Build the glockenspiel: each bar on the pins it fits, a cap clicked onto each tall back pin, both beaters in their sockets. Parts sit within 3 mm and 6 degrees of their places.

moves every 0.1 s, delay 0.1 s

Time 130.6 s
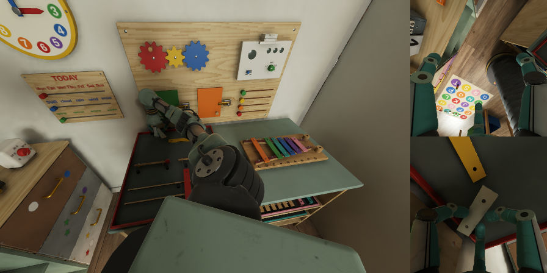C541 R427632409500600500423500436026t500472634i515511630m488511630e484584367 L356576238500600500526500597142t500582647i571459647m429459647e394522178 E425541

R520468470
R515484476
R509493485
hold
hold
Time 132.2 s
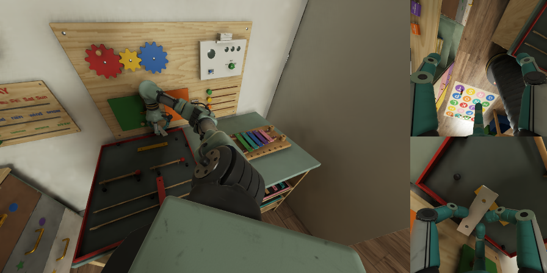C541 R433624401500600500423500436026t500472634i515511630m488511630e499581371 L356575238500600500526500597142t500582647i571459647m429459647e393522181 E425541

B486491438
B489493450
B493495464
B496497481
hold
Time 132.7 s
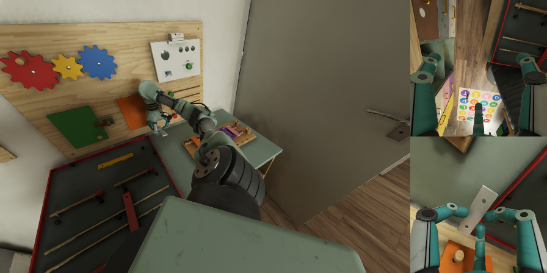C541 R432624401500600500423500436026t500472634i515511630m488511630e494581370 L356575238500600500526500597142t500582647i571459647m429459647e393522178 E425541

L500500498
hold
hold
hold
R507493500499500503500
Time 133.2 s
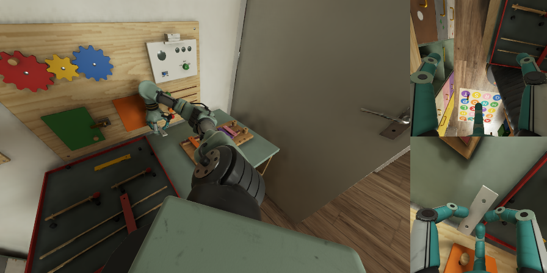C541 R432624401500600500423500436026t500472634i515511630m488511630e494581370 L356576238500600500526500597142t500582647i571459647m429459647e394522178 E425541

R513489501498500506500
R523489503497500510500
R531493505495501514500 L501499498
R536496506495501515500e557487504
R534497507495501515500e553485502
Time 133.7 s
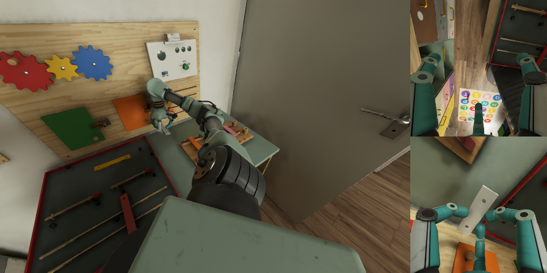C541 R439622402489599496423488437026t500472634i515511630m488511630e509578372 L356576238500600500526500597142t500582647i571459647m429459647e394522178 E425541

R531497506496500513500e547489498
R529498505496500513500e538500495
R531498505496500513500
R536499506495501514500
R541498508495501515500
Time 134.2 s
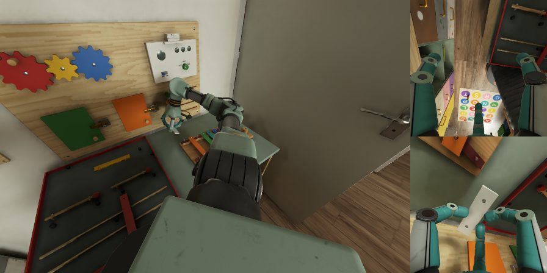C541 R451621405469595490427470439026t500472634i515511630m488511630e527579370 L356576238500600500526500597142t500582647i571459647m429459647e394522178 E425541

R549498510494501517500
R558498512494501519500
R565499513
R569498513500501501500
R569497514503501489500
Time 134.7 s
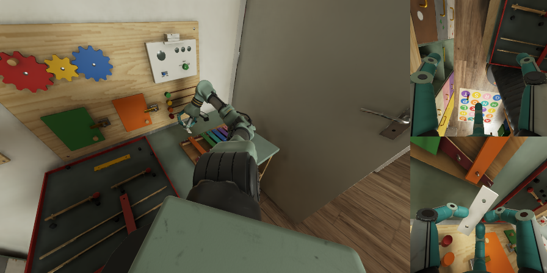C541 R472621410449584483436449443026t500472634i515511630m488511630e539591362 L356576238500600500526500597142t500582647i571459647m429459647e393522178 E425541

R568496513505502482500
R568497514506502481500
R568497514506502482500
R569497514505501483500e513490497
R569497514505501483500
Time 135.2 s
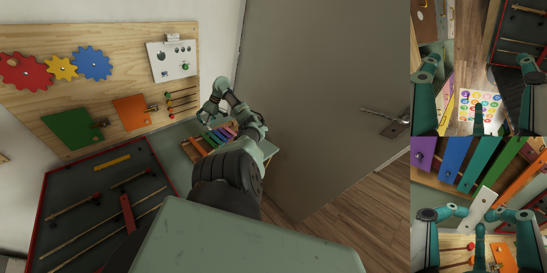C541 R500621416468594490425468442026t500472634i515511630m488511630e548585360 L356576238500600500526500597142t500582647i571459647m429459647e393522178 E425541

R569498514505501483500
R568498514505501484500
R566500513505502484500
R562504512505502484500e506496499
R552513510504501485500e504501497
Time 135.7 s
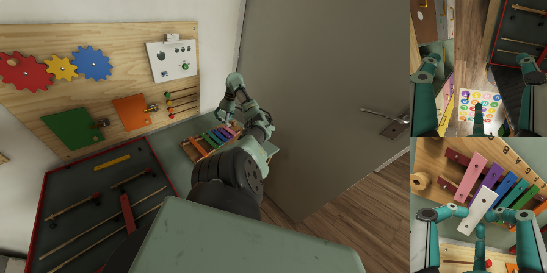C541 R529622422489599497419489442026t500472634i515511630m488511630e552583359 L356576238500600500526500597142t500582647i571459647m429459647e393522178 E425541

R539525508
R525529505
R513525502
R505515500
R501507499
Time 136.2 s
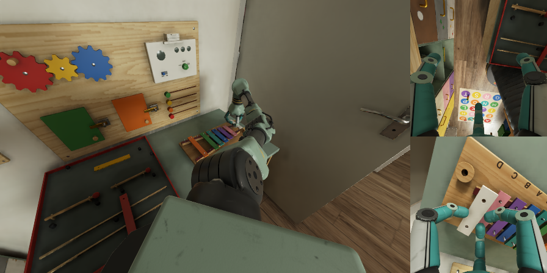C541 R542631425500600499419499442026t500472634i515511630m488511630e551586357 L356576238500600500526500597142t500582647i571459647m429459647e393522178 E425541

hold
R500500498501501500500
hold
hold
hold
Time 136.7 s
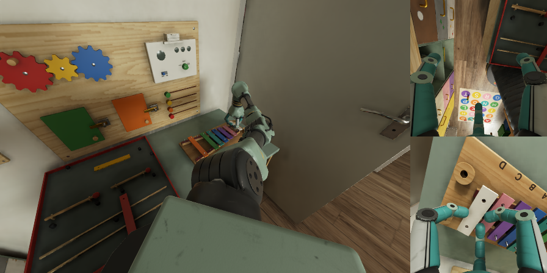C541 R542633425500600500418500442026t500472634i515511630m488511630e551587357 L356576238500600500526500597142t500582647i571459647m429459647e393522178 E425541

hold
R499499498502500497500
R498500498504500493500
R497501498505500491500
R497502498504501492500
R498503498503501495500
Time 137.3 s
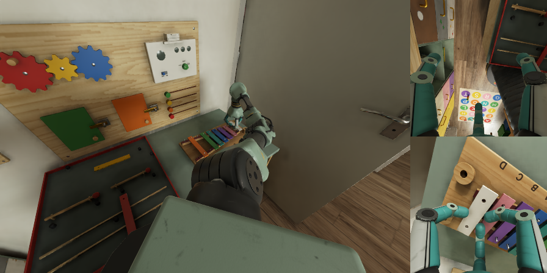C541 R542633425507600504418508443026t500472634i515511630m488511630e552589355 L356576238500600500526500597142t500582647i571459647m429459647e393522178 E425541

R500504498501500497500
R501505499
R501506499
R500506499
R500506498
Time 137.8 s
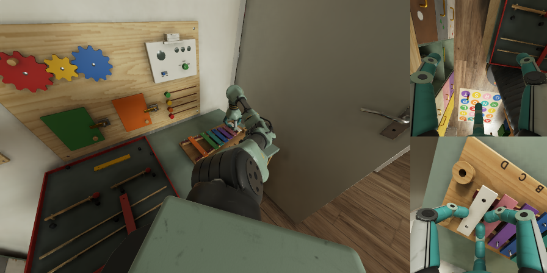C541 R541636425511599505419512443026t500472634i515511629m488511629e552590355 L356576238500600500526500597142t500582647i571459647m429459647e393522179 E425541

hold
R501502498
R501498499
hold
hold
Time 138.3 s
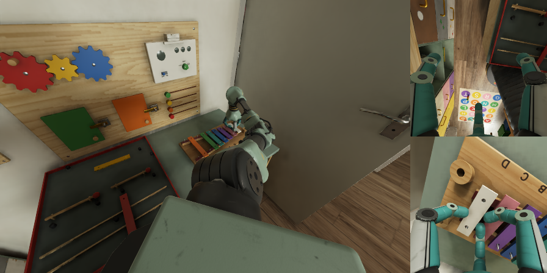C541 R541637426510599505419512443025t500472634i514510629m489510629e552591355 L356576238500600500526500597142t500582647i571459647m429459647e393522179 E425541

hold
hold
hold
R501496498t500504498i499498500m501498500
R501494498t500500499i499500500m500500499
Rt500498502i501501500m499501500
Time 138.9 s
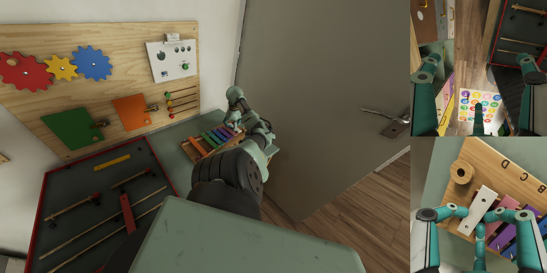C541 R542636425511599505419512443025t500472634i514511629m489511629e552590355 L356576238500600500526500597142t500582647i571459647m429459647e393522178 E425541

Rt500497504i503501500m497501500
Rt500498502i505502500m495502501
Rt500498499i509504502m489504502
Rt500500496i509503503m489504503
Rt500501497
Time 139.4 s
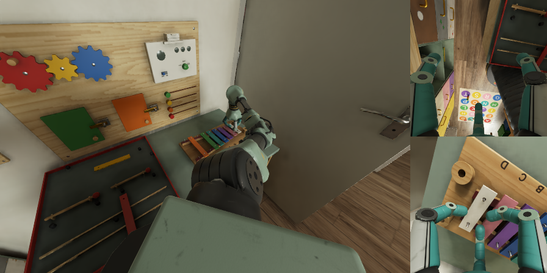C541 R542636425511599505419512443038t500469635i521514631m480514631e552590355 L356576238500600500526500597142t500582647i571459647m429459647e393522178 E425541

R499491499t500499498i506502502m493502502
R498477498
R490465495500499501500
R479461490500496503500
R464468485499491505500
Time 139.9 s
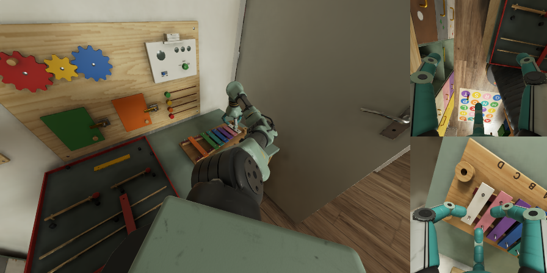C541 R539627424510599506419511442047t500468633i527516633m473516633e554586356 L356576238500600500526500597142t500582647i571459647m429459647e393522178 E425541

R452480480497486507500m499500500
R443491477496483509500
R437496474496482510500
R433498473496482511500
R432498472497482511500i501500500e486504507
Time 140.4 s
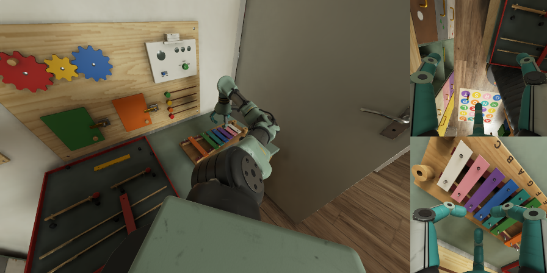C541 R516623415498600502433500425047t500468633i527516633m472516633e554583357 L356576238500600500526500597142t500582647i571459647m429459647e393522179 E425541

R432498472497482511500e482505509
R433498473497481511500e480504510
R433498473496481511500e477502512
R433498473496481510500e474501513
R433498473496482510500e471500514
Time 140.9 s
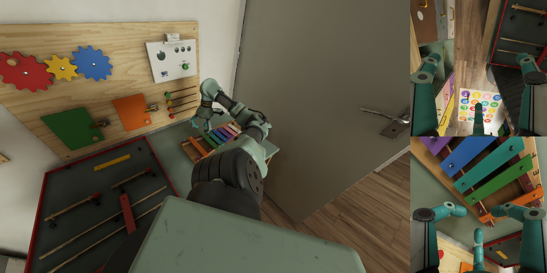C541 R487623404484599495456488411048t500468633i528516633m472516633e546585361 L356576238500600500526500597142t500582647i571459647m429459647e393522179 E425541

R432498473497482510500e470498514
R432498473497482511500
R432498473497482511500
R433498474497481512500
R434498474496480512500
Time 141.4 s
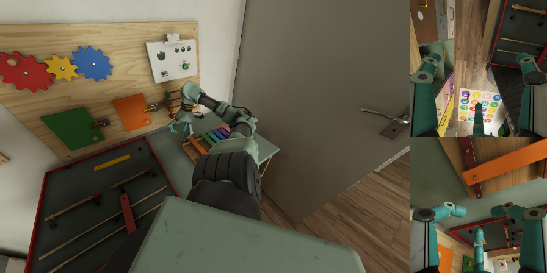C541 R458623393473595484483479404048t500468633i528516633m472516633e534583367 L356576238500600500526500597142t500582647i571459647m429459647e394522178 E425541

R436498475496479513500e458497512
R439498477496478513500e454506508
R441499478498480510500e448514504
R442498478502483504500e440519500
R442498477506486499500e432518497
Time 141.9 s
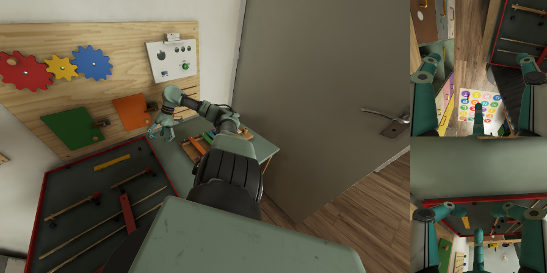C541 R433623383466590471514475404048t500468633i528516633m472516633e515584370 L356576238500600500526500597142t500582647i571459647m429459647e394522178 E425541

R438497474509487495500e423516493
R433497473511487493500
R430496472513486491500
R429496472514485491500
R430495471515484490500
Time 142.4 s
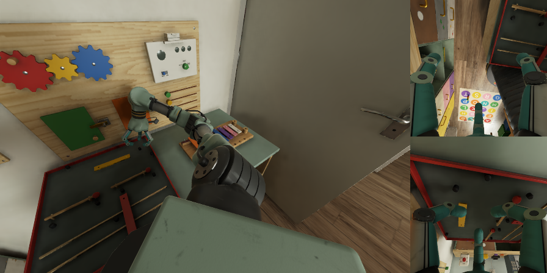C541 R407623373481596479531486406048t500468633i528516633m472516633e482587365 L356576238500600500526500597142t500582647i571459647m429459647e394522178 E425541

R432496472516483490500
R437497474516483489500
R445500476515484490500
R457510481511488493500
R470520485507493496500
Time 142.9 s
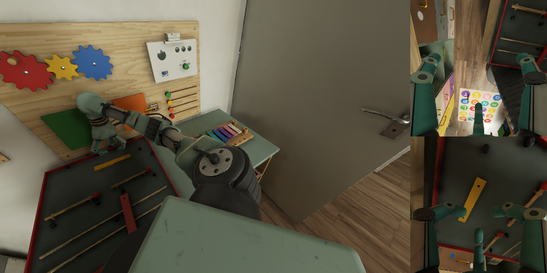C541 R382624364498600497551498414048t500468633i528516633m472516633e450581350 L356576238500600500526500597142t500582647i571459647m429459647e394522179 E425541

R484523491
R493518495502499500500
R499511498
hold
hold
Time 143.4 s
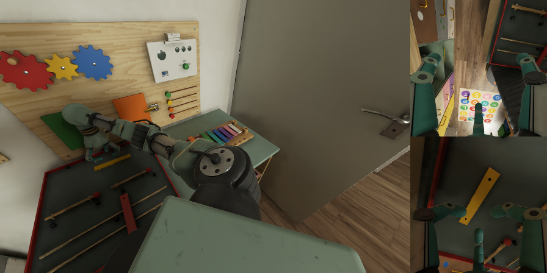C541 R377631362500600500553500416048t500468633i528516633m472516633e445583344 L357575238500600500526500597142t500582647i571459647m429459647e394522178 E425541

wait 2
R502499499
hold
R502507499
R502519498
R502532497
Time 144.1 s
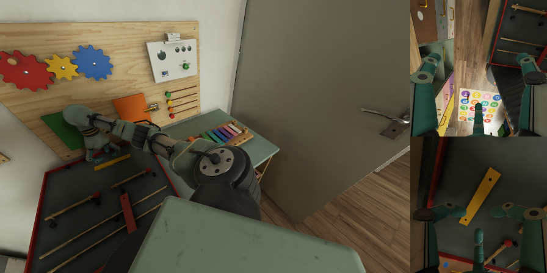C541 R377633362500600500553500415048t500468633i528516633m472516633e445584344 L356575238500600500526500597142t500582647i571459647m429459647e394522179 E425541

R502539497
R502535498
R502525498
R502512499
R502504498
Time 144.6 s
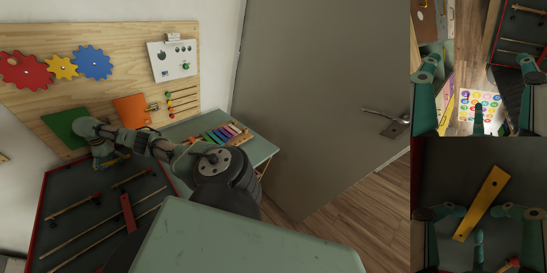C541 R378646362500600500553500416048t500468633i528516633m472516633e446589341 L356576238500600500526500597142t500582647i571459647m429459647e394522179 E425541

hold
hold
Ri499500500m501500500
Rt500504500i496498500m504498500
hold
Rm504498500
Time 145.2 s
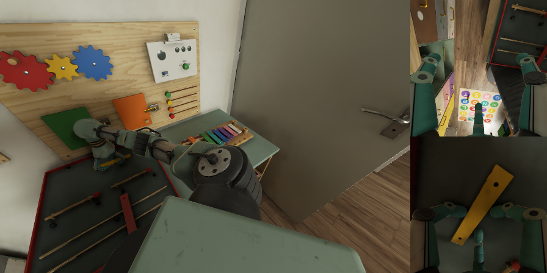C541 R377647362500600500553500415043t500470632i525514632m475514632e446590341 L356576238500600500526500597142t500582647i571459647m429459647e394522179 E425541

Rt500504500i496498500m504498500
Rt500501500m504498500
Ri496498500
Rm504497500
Ri496498500
Ri496498500m504497500
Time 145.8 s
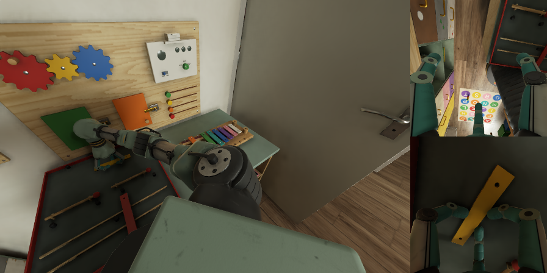C541 R377647362500600500553500415035t500472632i521513632m479512632e446590341 L356575238500600500526500597142t500582647i571459647m429459647e394522179 E425541

Ri496497500m504497500
Rm504497500
Ri496497500m499500500
Ri496497500
Ri496497500
Rt500497501i496496500
R502500499i496496500
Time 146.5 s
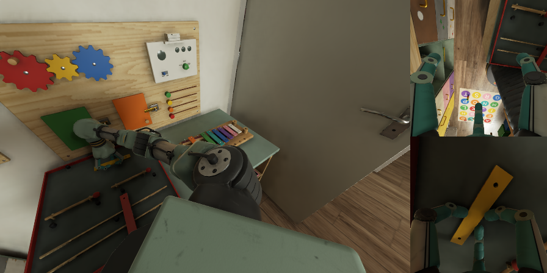C541 R377647362500600500553500415032t500470633i515511633m481512633e445590341 L356575238500600500526500597142t500582647i571459647m429459647e394522179 E425541

Ri500498500m500499500
Rt500502500i498497498m504497498
Rt500504498i495496495m507496496
Rt500506498i493495494m508495495
Ri494495495m505497497
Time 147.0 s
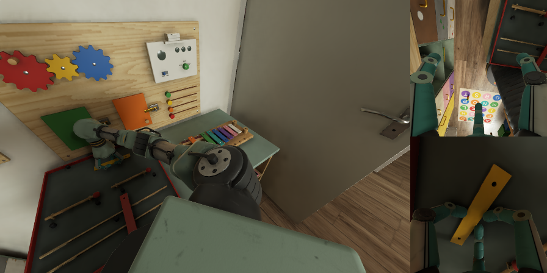C541 R377647362500600500553501415026t500469632i512509631m485510630e446590341 L356576238500600500526500597142t500582647i571459647m429459647e394522179 E425541

Rt500506498i496494497m503497499
Rt500505498i498494498
Rm501496499
Rt500506497
hold
R502498499
R502492499i499493498m500496499
R503483499
R504467499
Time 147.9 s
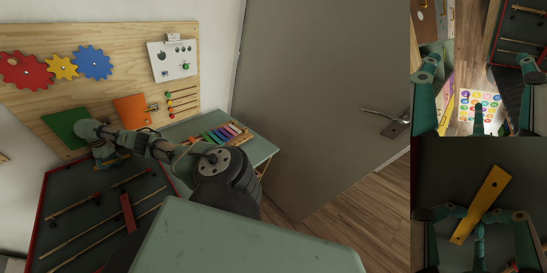C541 R378647362500600500553500416024t500470632i510509630m487509630e446589342 L356576238500600500526500597142t500582647i571459647m429459647e394522179 E425541

R508452500t500506498i497495497m503497498
R517441502
R525440505499501500500
R529452506495505503500
R528467506490510505500
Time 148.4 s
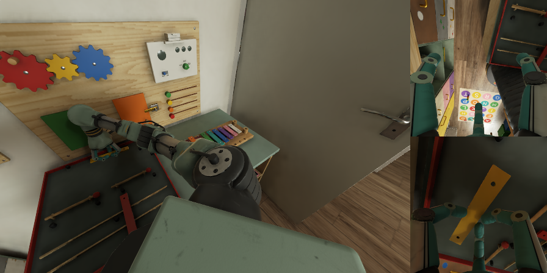C541 R383627363499600500553500415023t500469633i509508630m488508630e452584350 L357575238500600500526500597142t500582647i571459647m429459647e394522179 E425541

R529480506487514507500
R531487507485516508500
R537491508484517508500
R542494510484517509500e553512523
R547497511484517509500
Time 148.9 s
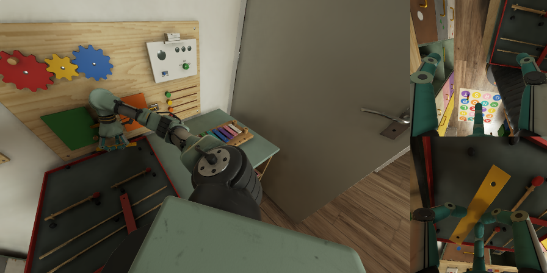C541 R395621366487598483535488407023t500469633i509508630m488508630e470585361 L356576238500600500526500597142t500582647i571459647m429459647e394522178 E425541

R550498512484517509500
R552499512484517508500
R554498512484517508500
R554498512484517508500e572503508
R554498512486517508500e571500504
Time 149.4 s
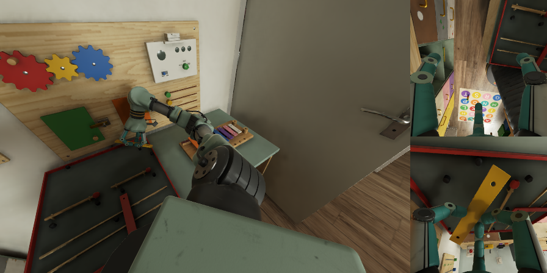C541 R415620371469589467515470406022t500469633i509508630m488508629e500589368 L356576238500600500526500597142t500582647i571459647m429459647e394522178 E425541

R553498511491518503500e564494502
R551498511496518497500
R549498509500519491500
R548498509502519488500
R549498509504520486500
